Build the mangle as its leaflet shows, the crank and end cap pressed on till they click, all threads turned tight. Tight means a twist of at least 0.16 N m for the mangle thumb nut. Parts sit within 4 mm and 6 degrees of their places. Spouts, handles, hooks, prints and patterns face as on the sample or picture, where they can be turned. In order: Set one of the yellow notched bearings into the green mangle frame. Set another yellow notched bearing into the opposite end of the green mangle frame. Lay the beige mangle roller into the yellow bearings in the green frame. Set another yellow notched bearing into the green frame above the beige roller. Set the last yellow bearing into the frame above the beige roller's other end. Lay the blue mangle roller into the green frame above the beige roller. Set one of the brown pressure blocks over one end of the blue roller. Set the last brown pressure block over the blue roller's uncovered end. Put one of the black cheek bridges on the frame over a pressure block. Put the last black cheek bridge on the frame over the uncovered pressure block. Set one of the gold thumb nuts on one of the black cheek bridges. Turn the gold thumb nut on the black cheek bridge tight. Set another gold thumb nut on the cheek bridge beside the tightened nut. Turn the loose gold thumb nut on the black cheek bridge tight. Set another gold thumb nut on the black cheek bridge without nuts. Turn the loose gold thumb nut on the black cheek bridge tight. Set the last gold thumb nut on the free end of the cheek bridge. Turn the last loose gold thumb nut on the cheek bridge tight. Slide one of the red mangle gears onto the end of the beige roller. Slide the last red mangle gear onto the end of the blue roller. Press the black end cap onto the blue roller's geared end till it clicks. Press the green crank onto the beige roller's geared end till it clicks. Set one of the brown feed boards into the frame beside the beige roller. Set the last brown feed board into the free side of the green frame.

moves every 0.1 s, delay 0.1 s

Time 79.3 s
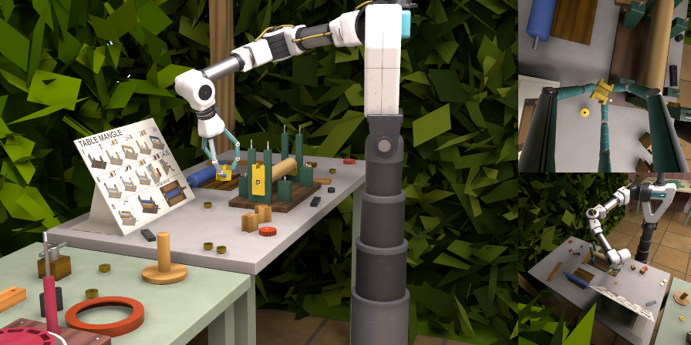C514 R473634802526592528568502427033t500475699i519511699m482511699e520539835

R534472537497524501500
R543472534497524500500i494491497
R550472533497523499500
R553471532498523498500
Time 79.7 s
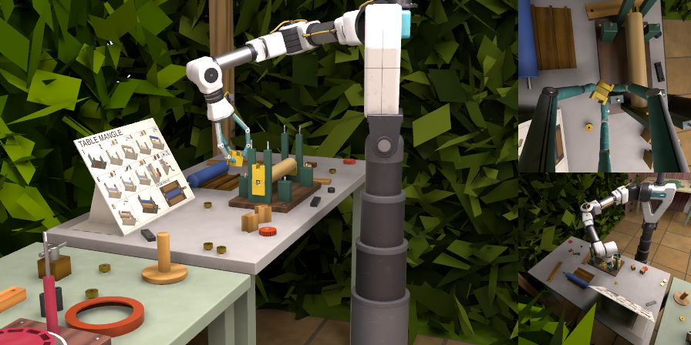C514 R483627812531594518549500413033t500475699i519511699m481510699e535535848

R553472532498524497500
R549472531499524496500m505492498
R545472531499524496500
R541472530499524495500
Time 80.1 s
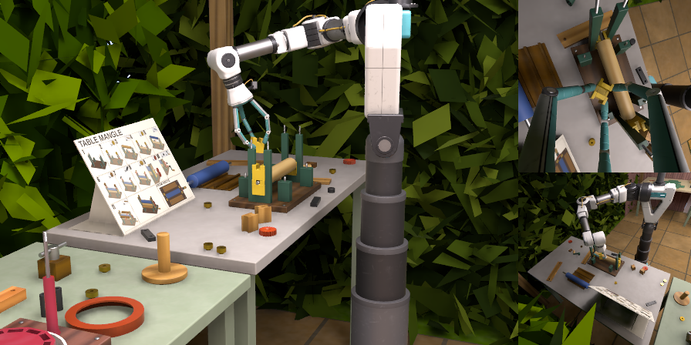C514 R500618822536593507524497403033t500474699i519510699m481510699e554532857

R538472531499524494500
R534472531500523493500
R531472531500523493500i495491498m505492497
R528473531500523493500
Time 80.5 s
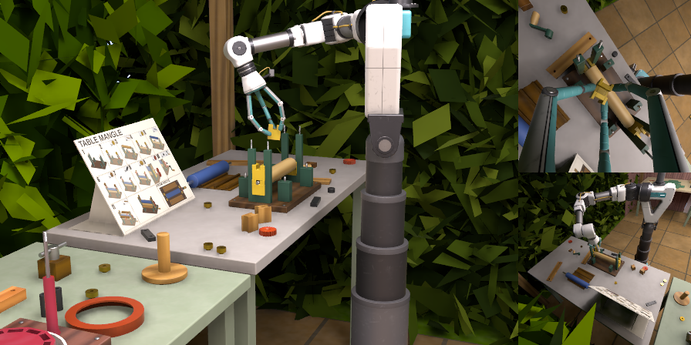C514 R512609832542591495498496400033t500474699i519510699m481510699e567529861

R527476530501523492500
R524486529501521492500
R521499525501519492500
R515512518501513494500
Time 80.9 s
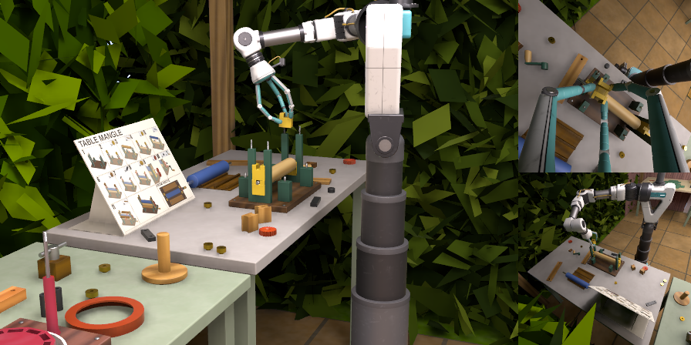C514 R522602843547586483470498405033t500474699i519510699m481510698e576528863

R510518510501508496500
R505516504
R502510500
Rt500512497i494492498m504493498
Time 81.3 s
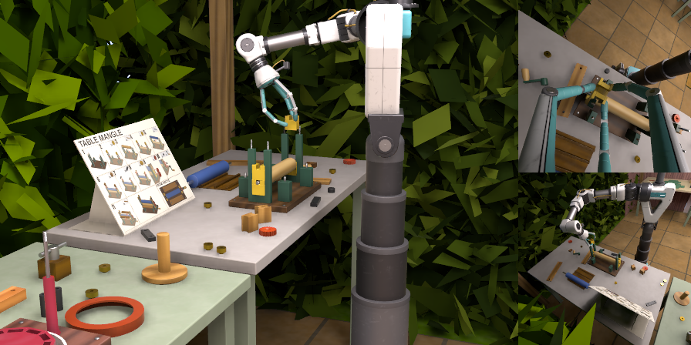C514 R524607846549585480463500407033t500474699i519510699m481510698e576529863

hold
hold
hold
hold
hold
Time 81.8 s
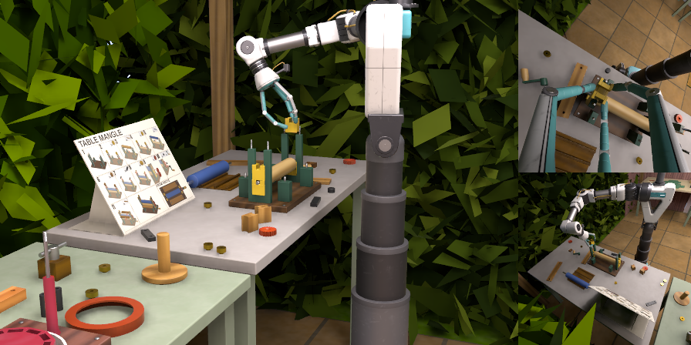C514 R524608846549585480463500407033t500474699i519510699m481510699e576529863

hold
R501501498
R500503497
R500506497
R500508498
R501510499
